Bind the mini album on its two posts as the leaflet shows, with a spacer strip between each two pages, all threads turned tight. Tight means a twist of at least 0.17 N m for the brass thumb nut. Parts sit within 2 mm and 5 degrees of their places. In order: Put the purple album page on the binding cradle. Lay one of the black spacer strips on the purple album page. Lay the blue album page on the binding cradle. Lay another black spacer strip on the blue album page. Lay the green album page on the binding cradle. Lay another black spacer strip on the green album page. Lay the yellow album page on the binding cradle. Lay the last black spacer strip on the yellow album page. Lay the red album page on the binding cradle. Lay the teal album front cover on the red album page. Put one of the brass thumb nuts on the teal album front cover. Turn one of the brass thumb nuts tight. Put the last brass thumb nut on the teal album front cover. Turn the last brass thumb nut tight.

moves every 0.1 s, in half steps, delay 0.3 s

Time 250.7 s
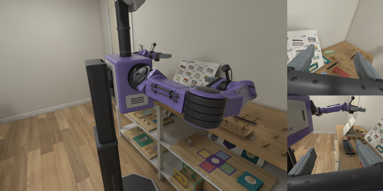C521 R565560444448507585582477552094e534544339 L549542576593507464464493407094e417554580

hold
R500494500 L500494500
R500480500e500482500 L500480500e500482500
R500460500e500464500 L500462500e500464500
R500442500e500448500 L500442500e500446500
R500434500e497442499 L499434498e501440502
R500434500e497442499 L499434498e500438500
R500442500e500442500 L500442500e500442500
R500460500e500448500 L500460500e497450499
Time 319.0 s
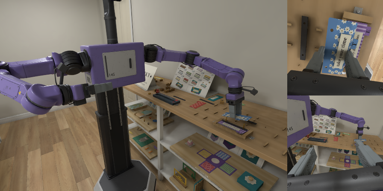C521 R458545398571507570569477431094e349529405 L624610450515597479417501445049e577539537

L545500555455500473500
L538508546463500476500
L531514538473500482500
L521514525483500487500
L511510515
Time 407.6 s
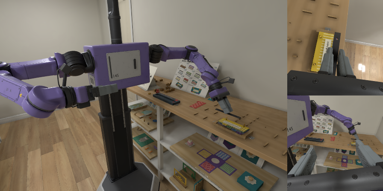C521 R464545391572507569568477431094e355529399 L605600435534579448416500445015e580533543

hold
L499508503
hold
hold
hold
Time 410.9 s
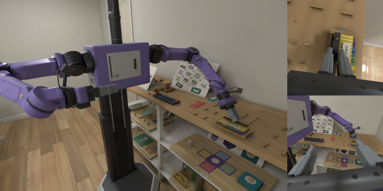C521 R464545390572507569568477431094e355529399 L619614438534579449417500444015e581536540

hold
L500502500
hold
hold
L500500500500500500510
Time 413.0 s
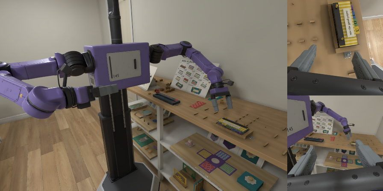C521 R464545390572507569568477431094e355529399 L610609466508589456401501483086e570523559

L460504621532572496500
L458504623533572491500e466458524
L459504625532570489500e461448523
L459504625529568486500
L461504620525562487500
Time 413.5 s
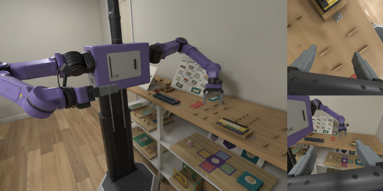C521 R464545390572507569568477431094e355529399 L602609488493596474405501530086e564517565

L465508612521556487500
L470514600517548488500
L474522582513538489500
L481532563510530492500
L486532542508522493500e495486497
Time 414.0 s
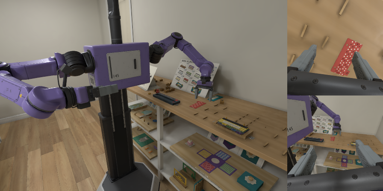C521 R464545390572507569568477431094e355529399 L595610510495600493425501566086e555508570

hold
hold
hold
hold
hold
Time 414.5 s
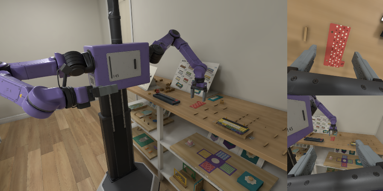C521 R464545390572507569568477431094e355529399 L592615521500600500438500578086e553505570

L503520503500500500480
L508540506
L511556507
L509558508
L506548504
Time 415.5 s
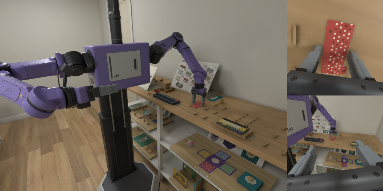C521 R464545390572507569568477431094e355529399 L594626522500600500438500578066e558511568

L500502500500500500460
L500502500500500500460
L498502501500500500460
L500502500500500500490
L500502500500500500490
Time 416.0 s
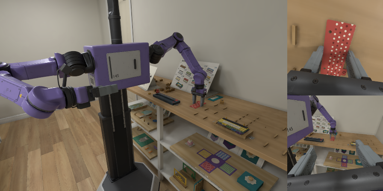C521 R464545390572507569568477431094e355529399 L594627522500600500438500578055e558511568

L500502500500500500490
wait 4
L500486500
L499468498
L503440489e477472507
L502422474500498500500e475472508
L508420447501488502500e492482501
L513428418501474502500e514502491
L519450391501458502500e544528475
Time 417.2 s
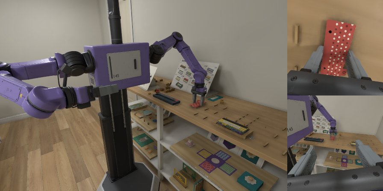C521 R464545390572507569568477431094e355529399 L594622521500600500438500578055e555508569

L522472375500448500500
L524488368500438500500
L525496365499434498500
L525500365499428498500
L525500365499426498500
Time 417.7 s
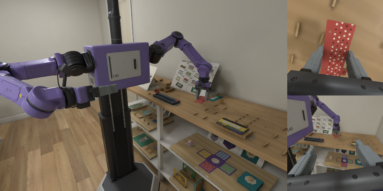C521 R464545390572507569568477431094e355529399 L597611505499600500423499564055e562512565

L526500367499424498500
L526500367499424498500
L527500369499424498500
L527500369499424498500
L526500374500428500500
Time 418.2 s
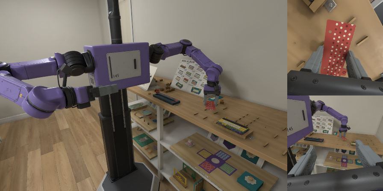C521 R464545390572507569568477431094e355529399 L601611480500600500402499522055e576527551

L525500376500432500500e531562395
L521500386500438500500e522558400
L520500394499446498500
L518502408499454498500
L515500417499462498500
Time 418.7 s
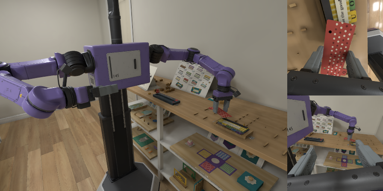C521 R464545390572507569568477431094e355529399 L607611456499600500403499474055e583540532

L512500429499470498500
L510500442499476498500
L506500460
hold
hold
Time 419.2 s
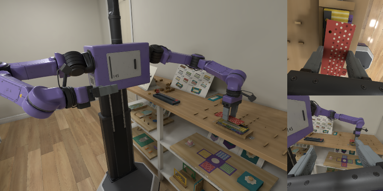C521 R464545390572507569568477431094e355529399 L610611439500600500414500449055e585546517

hold
L500500500
hold
hold
L503502503
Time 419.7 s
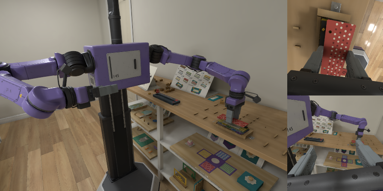C521 R464545390572507569568477431094e355529399 L610611435500600500417500444055e585546514

L506502506
L509502508
L511502507
L511504507
L511504507
L511506507
L509506508
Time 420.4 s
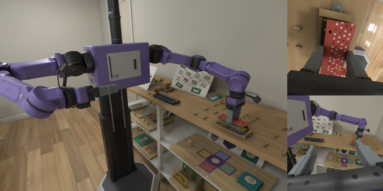C521 R464545390572507569568477431094e355529399 L612611436500600500417500445055e585546515

L506508506
L504510505
L503512501
L500514500
L500514500
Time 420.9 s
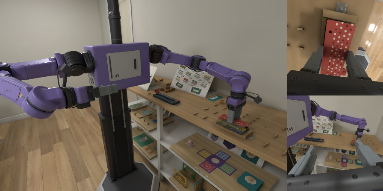C521 R464545390572507569568477431094e355529399 L613612437500600500417500444055e585546515

L500514500
L500516500
L500518500
L500514500
L500514500
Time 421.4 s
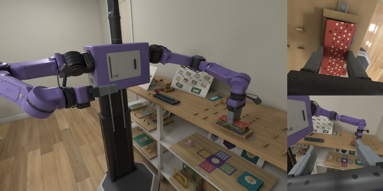C521 R464545391572507569568477431094e355529399 L613615437500600500417500445055e585547515

hold
hold
hold
hold
L500506500
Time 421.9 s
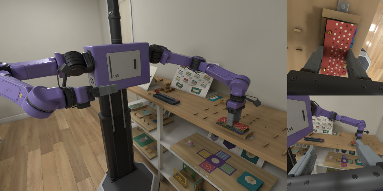C521 R464545391572507569568477431094e355529399 L614617437501600500417501444055e584548515

L500504500501500502500
L501500502501500504500
L501498502
L501496502
hold
L501500502
L500502500
L500506500
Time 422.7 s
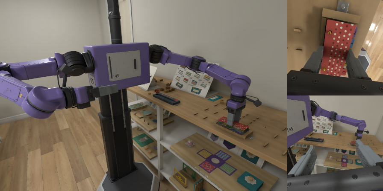C521 R464545390572507569568477431094e355529399 L614616437499600501417500445055e584548514

L500508500
L500508500
hold
hold
hold
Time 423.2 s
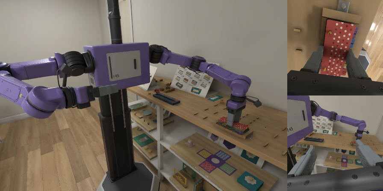C521 R464545390572507569568477431094e355529399 L614617437499600501417500444055e584548514

L500500500500500500510
L500500500500500500508
hold
hold
L500496500
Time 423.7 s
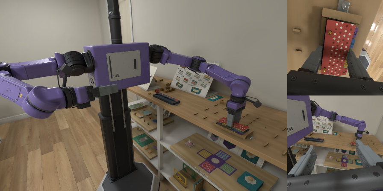C521 R464545390572507569568477431094e355529399 L614618437499600501417500444063e584548514

L499478504
L502454512500500500503
L507434534500504500500e504478537
L510426558500512500500e502468558
L517440589500524500500
L520458611500536500500
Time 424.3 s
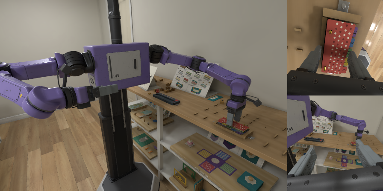C521 R464545390572507569568477431094e355529399 L614614438499600501417500445066e585546516

L523478627501546502500
L523490634501552502500
L523496635501558502500
L521500636500560500500
L521500636500562500500
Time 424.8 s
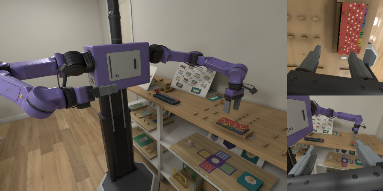C521 R464545390572507569568477431094e355529399 L617605456500600501408500461066e583538534

L521500636500564500500
L521500636500566500500
L521500636500566500500
L520498639500568500500
L520498639501566502500
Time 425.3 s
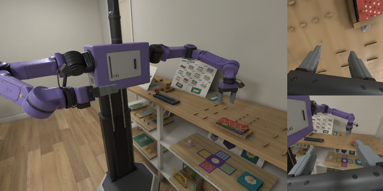C521 R464545390572507569568477431094e355529399 L621605481500600501400500500066e576528551

L521498641501566502500e454450547
L523498640500566500500
L523500640500564500500
L524498637500560500500
L521500630500554500500
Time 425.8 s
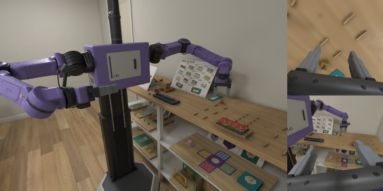C521 R464545390572507569568477431094e355529399 L625605507500600500409500542066e568518561

L521498622500548500500
L518500608500540500500
L517500596501534502500
L516500581501526502500
L514500567500520500500
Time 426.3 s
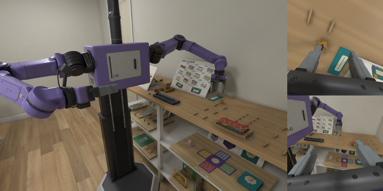C521 R464545390572507569568477431094e355529399 L630605532500600500431500572066e561514566

L509498546500514500500
hold
hold
hold
hold
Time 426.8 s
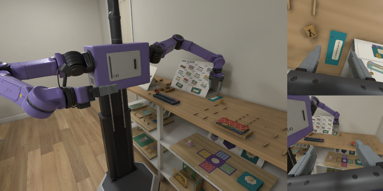C521 R464545390572507569568477431094e355529399 L632605546500600500443500582066e560514568

hold
L508520504
L513540508e519516487
L521564512e531528479
L526578515e537534473
L528580516
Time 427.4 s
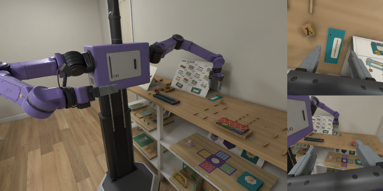C521 R464545390572507569568477431094e355529399 L633605547500600500444500583066e560515567

L526576515
L521566512
L513556508
L508544506
L505532503
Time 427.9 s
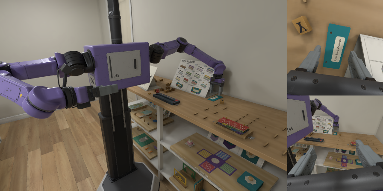C521 R464545390572507569568477431094e355529399 L637619549499600500444500583066e567522562

L502520499
L501510502
hold
hold
hold
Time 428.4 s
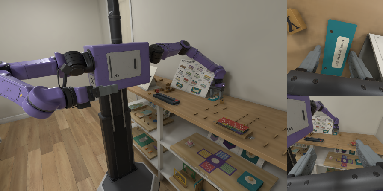C521 R464545390572507569568477431094e355529399 L639627550500600500444500583066e570525560

L500504500500500500460
L500504500500500500460
L498504501500500500460
L498504501500500500490
L498504501500500500490
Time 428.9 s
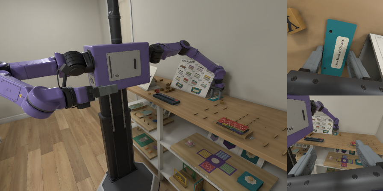C521 R464545390572507569568477431094e355529399 L639627550500600500444500583055e570525560

L500504500500500500490
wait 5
L499486498
L500466494
L498438482
L495418466
L486416431
L478424400e486470509
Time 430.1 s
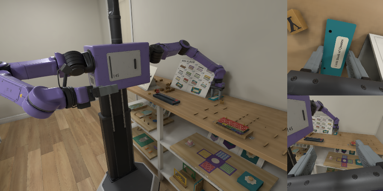C521 R464545391572507569568477431094e355529399 L639623549500600500444500583055e568523561

L472442375501494502500e497482499
L467460361501488502500e507488489
L463476356501474502500
L463488356500462500500
L462496359500450500500
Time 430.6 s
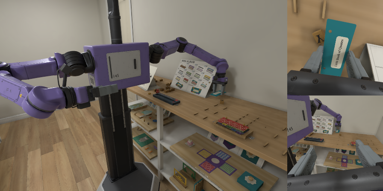C521 R464545390572507569568477431094e355529399 L635610532500600500442500581055e566519563

L462500359499442498500
L465502360497434499500
L465504362498430501500
L465504362498428501500
L466504364500428500500
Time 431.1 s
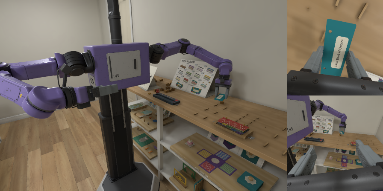C521 R464545390572507569568477431094e355529399 L628609505500600501420500560055e571523558

L466504364500426500500
L467502366499426498500
L467504366499424498500
L467502368499426498500
L468504370500428500500
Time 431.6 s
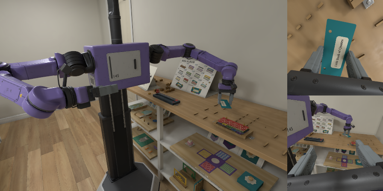C521 R464545390572507569568477431094e355529399 L622609479500600500401500517055e578531547

L467502372500432500500e525548408
L466504378500438500500
L468504389500446500500
L471504400499454498500
L475502411499462498500
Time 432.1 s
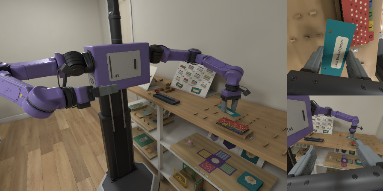C521 R464545390572507569568477431094e355529399 L616610455500600500404500471055e584539531

L480500425499470498500
L482502439500476500500
L488500458
hold
L497500490500496500500
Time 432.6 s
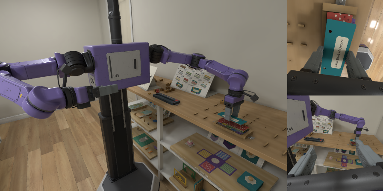C521 R464545390572507569568477431094e355529399 L611611438500600500415500448055e585544517

hold
hold
hold
L500500500
L503500503
L506502506
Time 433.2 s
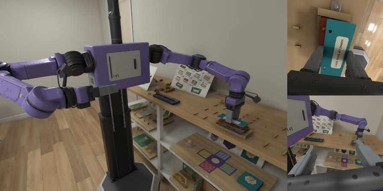C521 R464545390572507569568477431094e355529399 L610611435500600500417500444055e585545514

L509502508
L509504510
L511504509
L511504509
L511504507
L509506508
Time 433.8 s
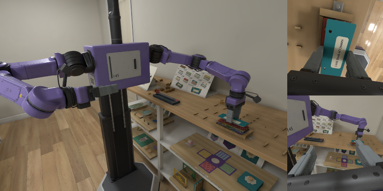C521 R464545390572507569568477431094e355529399 L612611436500600500417500445055e585545515

L506510506
L506512504
L503512501
L502512499
L500512500
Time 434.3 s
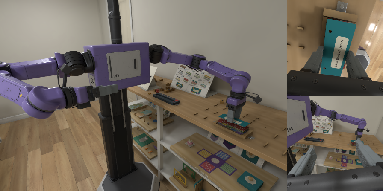C521 R464545390572507569568477431094e355529399 L613613438500600501417500445055e585545516

L500512500
L500512500
L500512500
L500512500
L498512501
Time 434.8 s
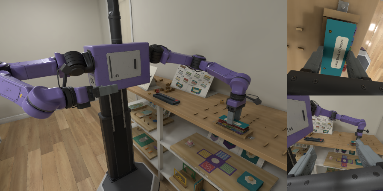C521 R464545390572507569568477431094e355529399 L614615438500600501417500445055e585546515

hold
hold
L500502500
hold
hold
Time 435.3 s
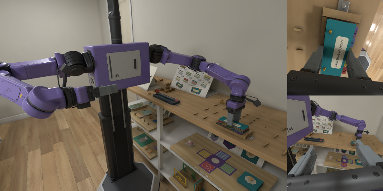C521 R464545390572507569568477431094e355529399 L613617438500600501417500445055e585546515

L500500500500500500510
L500500500500500500508
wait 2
L500496500
L499478503
L495458504
L485434513497500499500
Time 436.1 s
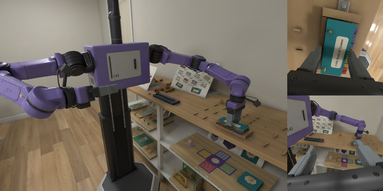C521 R464545390572507569568477431094e355529399 L613617438500600501417500445063e585547515

L476422523492500496500
L468428531476500485500
L466442536462500474489
L464460537449500466500
L462470538441500462500
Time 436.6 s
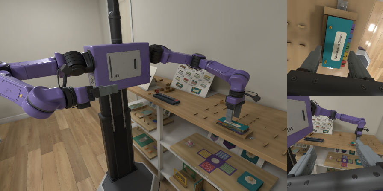C521 R464545390572507569568477431094e355529399 L611608440501600498417500445063e585542522

L459478536438500459500
L457482535438500459500
L453486536439500463500
L452488535445502467500e445430577
L460492526460504480500
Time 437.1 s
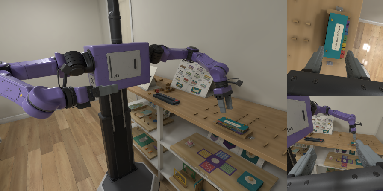C521 R464545391572507569568477431094e355529399 L606601447525591467417502444052e578530548

L471496516
hold
hold
hold
hold
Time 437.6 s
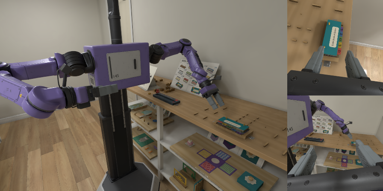C521 R464545391572507569568477431094e355529399 L599599452539572443417500444052e571521558

L500500500
B496500500
B490500500
B481500500
B473500500
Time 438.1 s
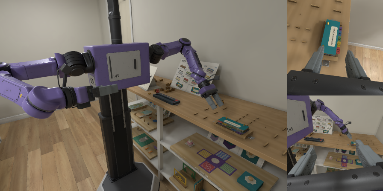C521 R464545391572507569568477431094e355529399 L598599452538572442417500444052e570521558

B465500500
B458500501
B451500501
B445500501
B439500500
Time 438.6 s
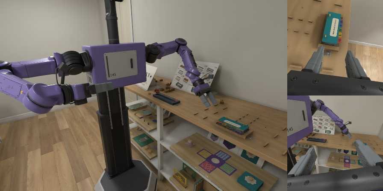C521 R456545403572507569568477431094e347529411 L590599464538572442417500444052e563521570

B434500500
B430500500
B428500500
B425500500
B424500501
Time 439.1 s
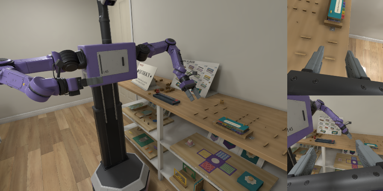C521 R439545429572507569568477431094e330529437 L573599491539572442417500444052e545521597

B423500501
B424500501
B425500500
B427500500
B430500500
